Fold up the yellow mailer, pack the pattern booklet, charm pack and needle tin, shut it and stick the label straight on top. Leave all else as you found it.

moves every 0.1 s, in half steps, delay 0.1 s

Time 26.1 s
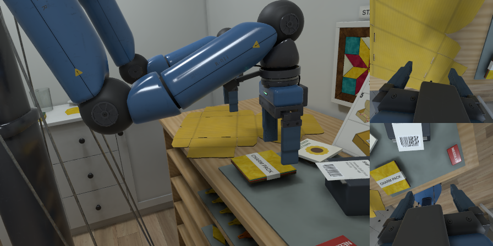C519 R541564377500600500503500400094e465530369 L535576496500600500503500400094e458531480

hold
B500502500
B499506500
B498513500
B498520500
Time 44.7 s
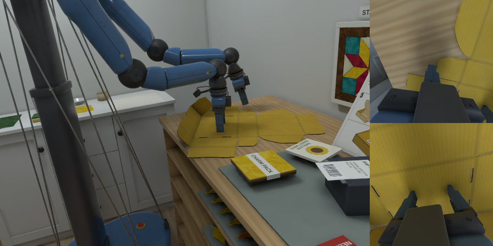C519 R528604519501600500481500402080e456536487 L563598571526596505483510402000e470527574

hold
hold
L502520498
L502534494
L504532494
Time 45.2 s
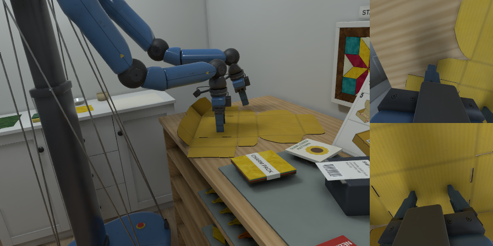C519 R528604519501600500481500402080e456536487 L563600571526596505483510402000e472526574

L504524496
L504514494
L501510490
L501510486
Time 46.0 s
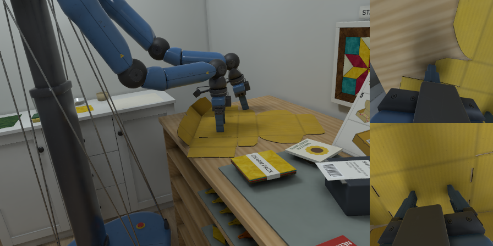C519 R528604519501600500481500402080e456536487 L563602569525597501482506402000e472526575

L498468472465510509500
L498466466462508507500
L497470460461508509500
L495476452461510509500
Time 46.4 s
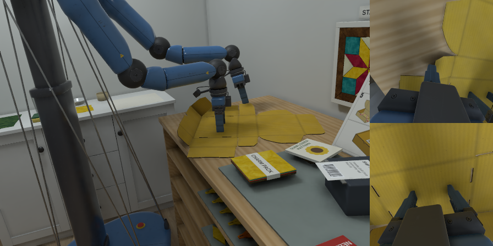C519 R528604519501600500481500402080e456536487 L563593566520595476476481405000e474524579

L494482442464510507500
L491492426476506506500
L488508415488502503500
L488536415500500500500
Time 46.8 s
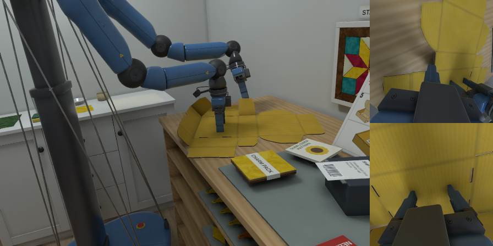C519 R528604519501600500481500402080e456536487 L560586554514589456472461412000e474524578

L491550424512496499500
L494544446524494494500
L495544462531492492500
L496544474534490494500
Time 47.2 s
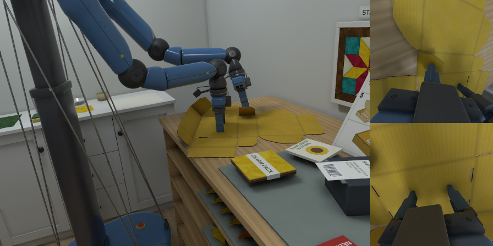C519 R528604519500600500481500402080e456536487 L558595540516592465474470408000e471526571

L499542484532492496500
L503526492520496497500
hold
hold
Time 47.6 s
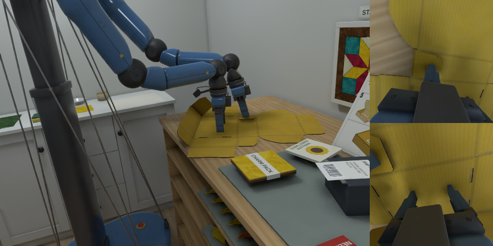C519 R528604519501600500481500402080e456536487 L557601537522597487478492403000e470526564

R493490490500500500460 L486476495499500510540
R486454479500500496460 L463446489501500518540
R477438458499500484460 L436460480507500520540
R453448437496500476460 L410494472513500519540
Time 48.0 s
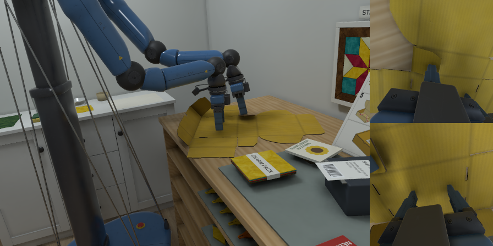C519 R527598516503600500480500402065e448540483 L552595535514598489479492403007e466529563

R441456428494500474460 L398516469515500519540
R437462428494500472460 L406524471513498517540
R432476439494500470460 L443538482509498511537
R426490449492502470500 L479550493
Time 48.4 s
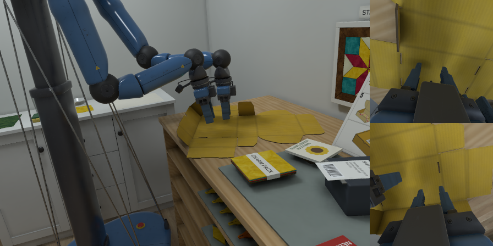C519 R513588501524597496481501402025e423545472 L531598529501600499480500402065e458533560

R421502461492502469500 L498546498
R414508472492500469500 L502532500
R408510474494500468500 L500530502
R416510476494500468500
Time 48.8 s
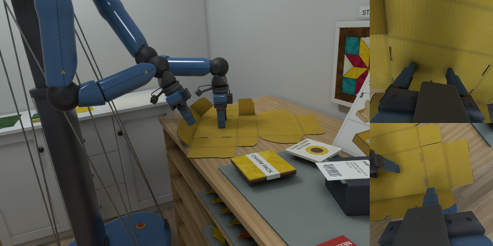C519 R494588493546588490480500402000e396540456 L531604528501600500480500402080e459531560

R428512477494500472500
R436512480494500476500
R451508485497500480500
R479504491
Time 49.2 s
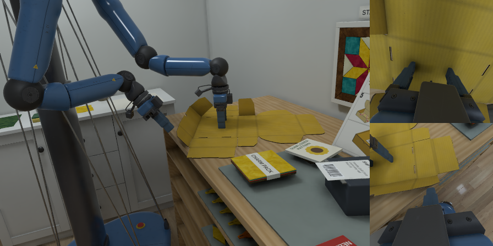C519 R477590489564576487480499402000e392531433 L531604528500600500480500402080e459532560

R500502498500500498500
R506502500
hold
R516512497
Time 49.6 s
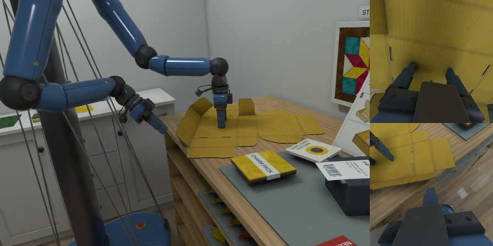C519 R475590488566574487480500402000e393531431 L531604528500600500480500402080e459532560

R542532495
R564544491
R569540489
R569518489500498500500
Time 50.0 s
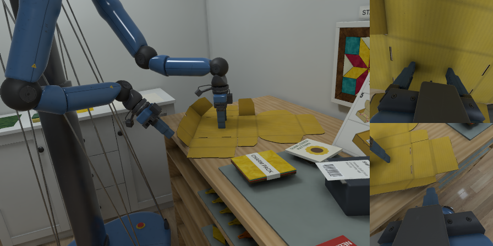C519 R484597486566574486480500402000e389535445 L531604528500600500480500402080e459532560

R568480497
R567458513
R563456536
R554468554
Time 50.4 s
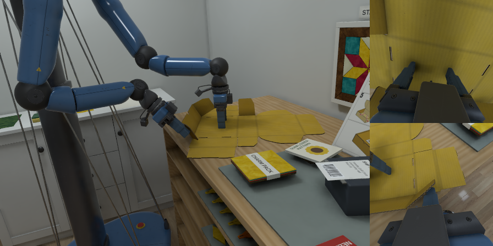C519 R498592488566574487481500402000e394539454 L531604528500600500480500402080e459532560

R543486569
R527506576
R509526576
R493538567
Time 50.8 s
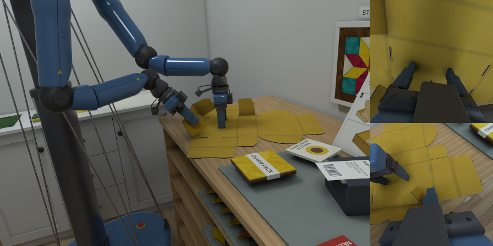C519 R504590503566574487481500402000e407543459 L531604528500600500480500402080e459532560

R483538549
R484532529
R493518513
R508504497503500508500
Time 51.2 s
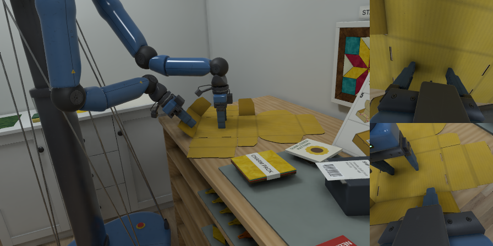C519 R500597513567573486480500402000e411543460 L531604528500600500480500402080e459532560

R529490480504500522500
R544478467506500532500
R547474463508500533500
R549474460506500534500
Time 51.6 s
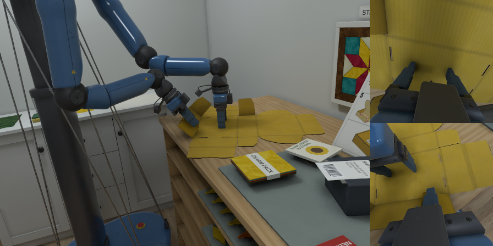C519 R505594509556582489480500402000e412544464 L531604528500600500480500402080e459532560

R555476454504500532500
R560486446502500528500
R564504435500502522500
R565518427497502514500
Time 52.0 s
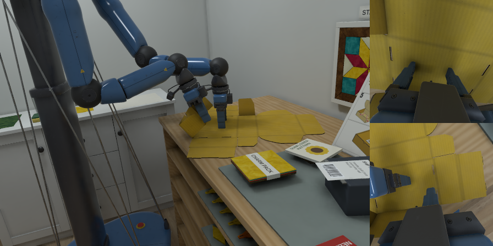C519 R517589497534594492481499402000e426544473 L531604528500600500480500402080e459532560

R565524425495502510500
R565526425495502508500
R565526425494502506500
R565526425494504506500
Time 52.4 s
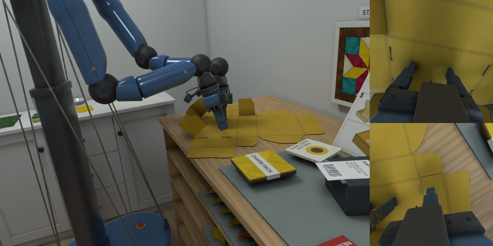C519 R531593480526596490480495402000e439542473 L531604528500600500480500402080e459532560

R567526425492504507500
R556522438494502506500
R532514468
R511506491
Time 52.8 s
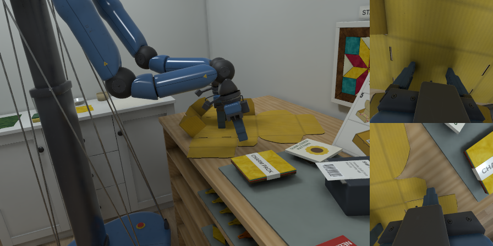C519 R542598466521597486478491403000e451539472 L531604528500600500480500402080e459532560

R504504500498500500500
R504504502
R506510504 L500528502
R506524506 L500526502
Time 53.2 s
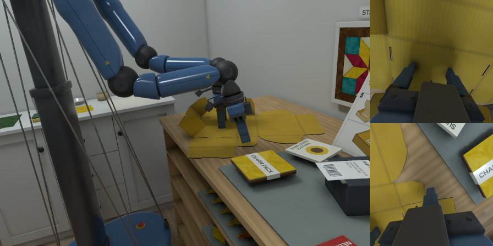C519 R542598466521597485478490403000e451539472 L531604528500600500480500402080e459532560

R506534506498500498500 L500524502
R504532506
R504522506
R507512508
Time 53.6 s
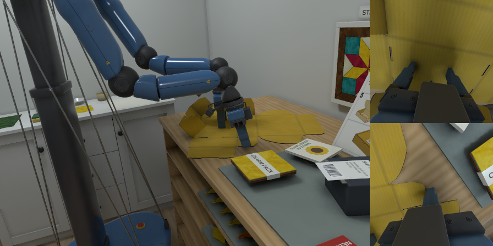C519 R542603467522596484478489403000e451539472 L531604528500600500480500402080e459532560

R507510512
R509510515
R509504515506498502500
R507492514516496499500
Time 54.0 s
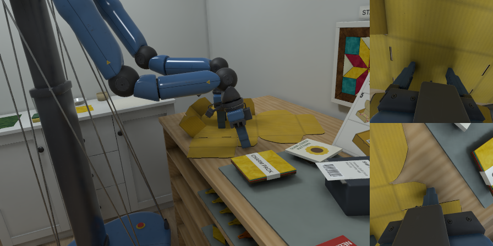C519 R543603468522596484478489403000e452539473 L531604528500600500480500402080e459532560

R507478512526494494500
R507468518534492494500
R510464525536490493500
R510466533538490493500
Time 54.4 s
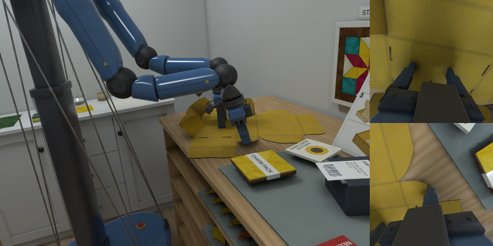C519 R543597469525597503483508402000e449540470 L531604528500600500480500402080e459532560

R513470539538492493500
R513474547536492493500
R516482559532492494500
R519496575522494496500
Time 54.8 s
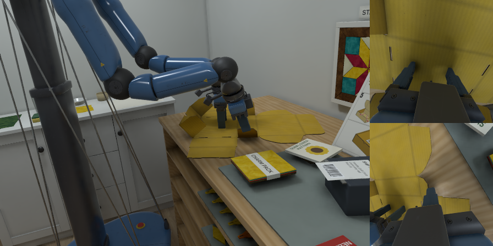C519 R545589477530591529490534406000e449540468 L531604528501600500480500402080e459532560

R522510581508498499500
R519522573494502500500
R514536563484504503500
R512542549474506506500
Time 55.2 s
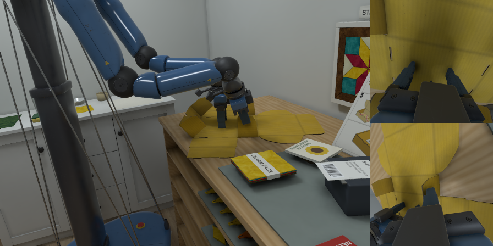C519 R548591492530590533491537408000e451539471 L531604528500600500480500402080e459532560

R510544533466508506500
R510546521466508506500
R507538514472508506500
R504520506
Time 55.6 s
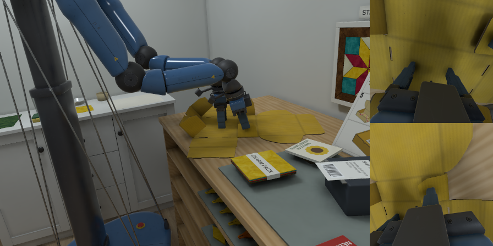C519 R549601500526596507484512402000e458536479 L531604528500600500480500402080e459532560

hold
R504512502500500502500
hold
hold
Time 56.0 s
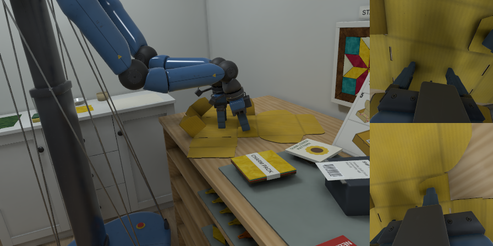C519 R549601500526597503483507402000e458536480 L531604528500600500480500402080e459532560

R523486488
R544464475
R564460467496500500500
R566474463490502503500
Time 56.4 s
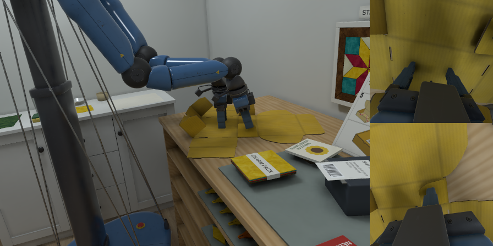C519 R555596497525597502483507402000e465532480 L531604528500600500480500402080e459532560

R551492450488504503500
R528506444490502503500
R496508466
R470500494498500498500
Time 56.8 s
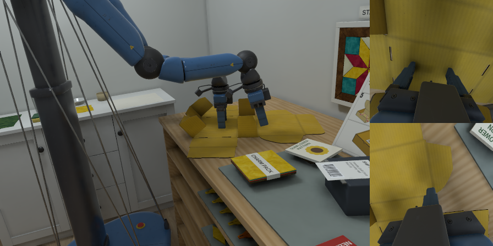C519 R563594487524597495481499402000e471529478 L531604528500600500480500402080e459532560

R464484507500500496500
R470470508500500496500
R467472508498500496500
R461474509498500496500
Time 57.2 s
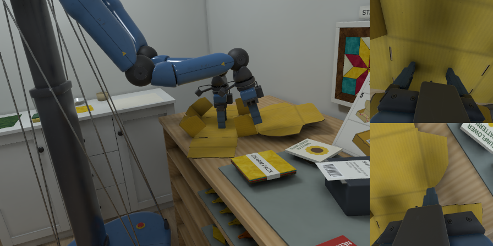C519 R556588488528596494481500402000e460535478 L531604528500600500480500402080e459532560

R453482509500500498500
R451490510500500498500
R449498510500500498500
R447506510500500498500
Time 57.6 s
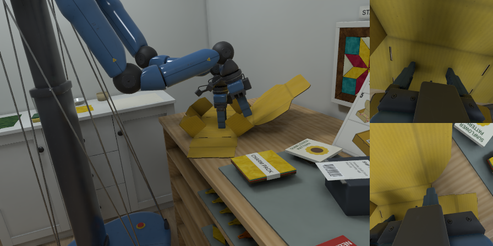C519 R547583490533594493481500402000e449540477 L531604528500600500480500402080e459532560

R449514510498500498500
R453520509498500498500
R459526509500500498500
R468528506500500498500
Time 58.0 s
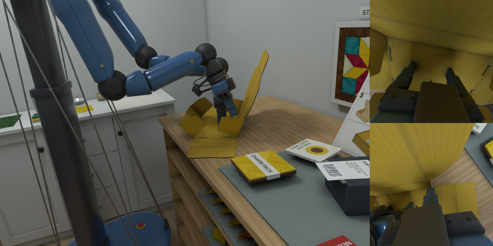C519 R535583492537593492481499402000e437543475 L531604528500600500480500402080e459532560

R484524503
hold
hold
hold
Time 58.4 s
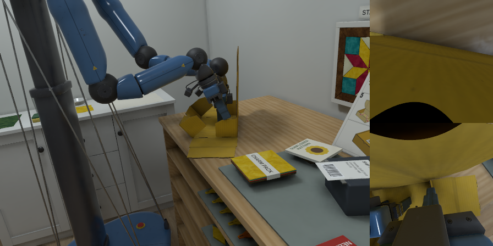C519 R531585492538592492481499402000e434543475 L531604528501600500480500402080e459532560

L493480509500500498460
L487436517497500492460
L484408531495500480460
L473410548496500476500
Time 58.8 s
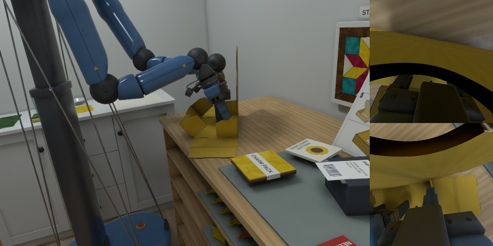C519 R532586492537592492481499402000e434543475 L529594531505600499480500402081e450537564

L464420561496500478500
L459434571497500482460
L454458583499500492460
L454482585500500502460
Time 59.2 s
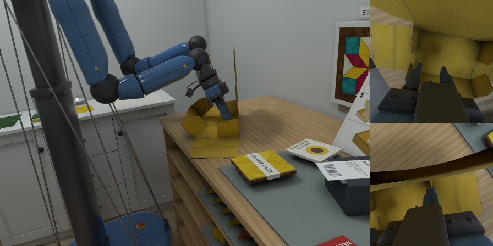C519 R532586492538592492481499402000e434543475 L520578545521598496481500402041e434543573

L476512560503500510500
L502532528505500516500
L528528506503500514500
L544520495503500510500
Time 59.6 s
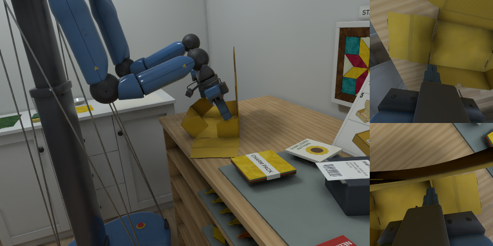C519 R532586492538592492481499402000e434543475 L517581556513599497481500402000e436542574

L543524491503500510500
L541528491503500510500
L540528493
L536524493500500504500
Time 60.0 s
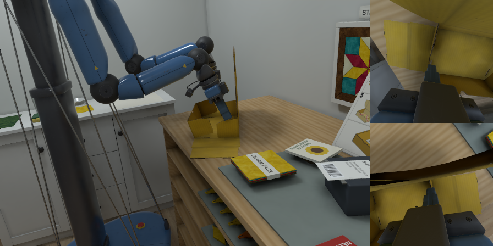C519 R532586492538592492481500402000e434543475 L526585554507600499480500402000e445540572

L524518496
L510512499
L502508500
hold
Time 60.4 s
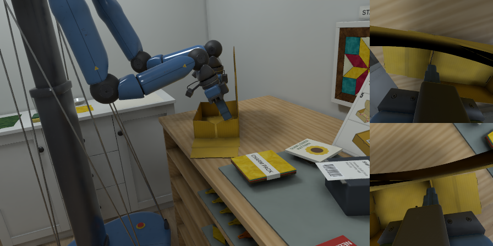C519 R532586492538592492481499402000e434543475 L531589553505600499480500402000e451538571

hold
R494496500503498516534
R484484503504496528500
R470486508504496526500
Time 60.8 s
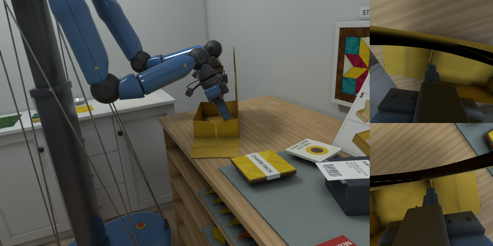C519 R531585492531595494482499402000e438543476 L531589553505600499481500402000e451538571

R457502509503498520500
R459524509503500518500
R468546506503500518500
R484566503503500518500
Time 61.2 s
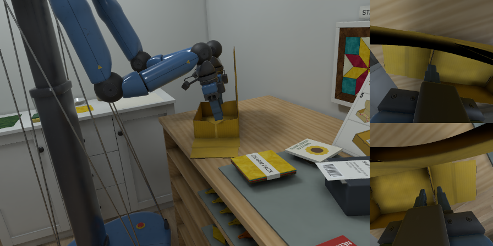C519 R522587494516599497483499401034e437543475 L531589553505600499481500402000e451538571

R496574500503500516466
R502564500503500512500
R502548500
R500532502500500502500
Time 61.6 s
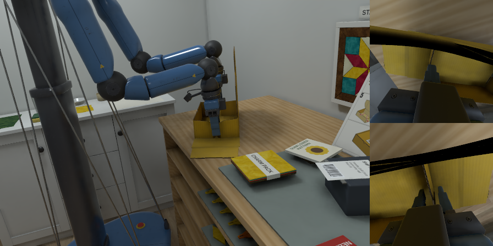C519 R521602494505600499483500401034e441542476 L531589553505600499480500402000e451538571

R500518500
R500520500
R500526498
hold
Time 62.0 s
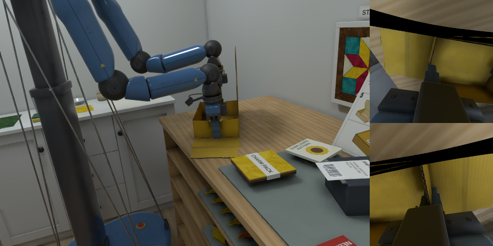C519 R521604495505600499483500401007e442542476 L531589553506600499480500402000e451537571

R498528498
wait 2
R498524498 L504482524500496494500
R498522498 L508462552499494488500
R498520498 L515474575501496490500
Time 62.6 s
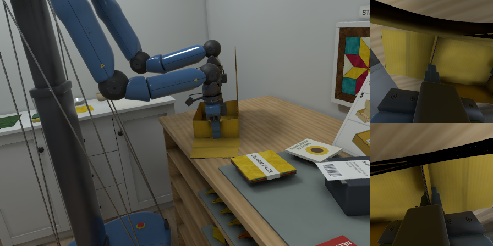C519 R521604495505600499483500401007e441542476 L531586557509600499482501402000e448539573

L518498589504498494500
L521510595506500496500
L521514595506500498500
L518526591508498501500
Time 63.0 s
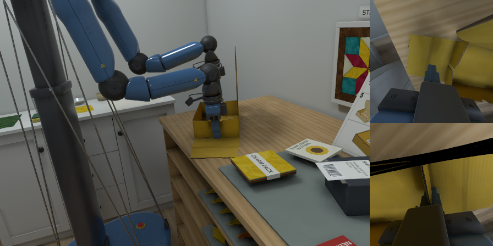C519 R521604495505600499483500401007e441542476 L535585576514599502483504401000e448539578

L518542585509498507500
L515560571509500515500
L512568557512500521500
L508544531509500515500
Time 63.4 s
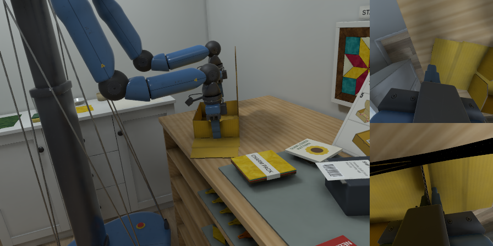C519 R521604495505600499483500401007e441542476 L538596594506600508483508402000e457535582

L505514508
hold
hold
hold
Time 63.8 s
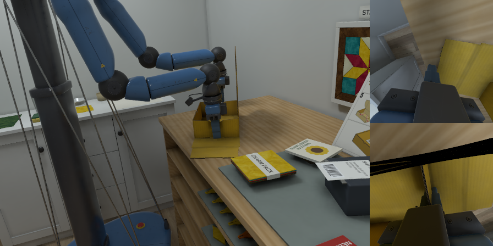C519 R521604495505600499483500401007e441542476 L538599597502599510483511402000e458534583

hold
hold
L504500500
hold
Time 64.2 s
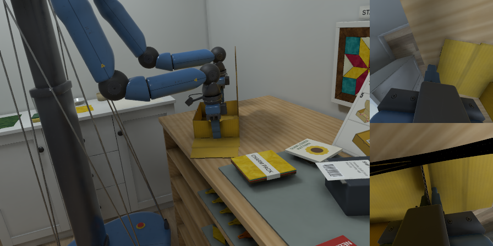C519 R521604495505600499483500401007e441542476 L538599597502599510483511402000e458534583

hold
hold
R498522498 L502518498498500500500
R498524498 L502532496496500500500
L502532496
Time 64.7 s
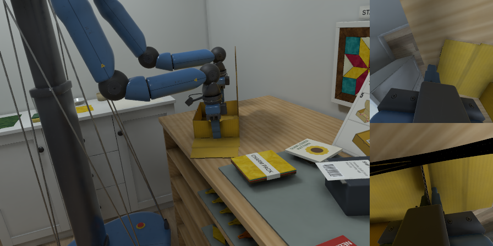C519 R521604495505600499483500401007e441542476 L538601596502600509483510402000e459534583

L504522496
L503512492
L501508488
L501508482498500502500
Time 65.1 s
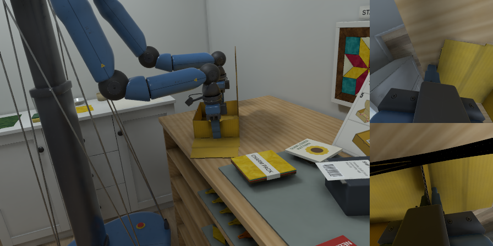C519 R521604495505600499483500401007e442542476 L538604596502600509483509402000e459534582

L501508482
L501500486492500503500
L501490486484500503500
L501476482474500504500
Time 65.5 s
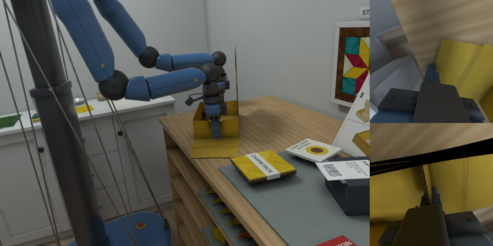C519 R521604495505600499484500401007e441542476 L538604594501600508483508402000e459534582

L498466476466500506500
L498462470462500507500
L498466466460500507500
L497482462461500509500
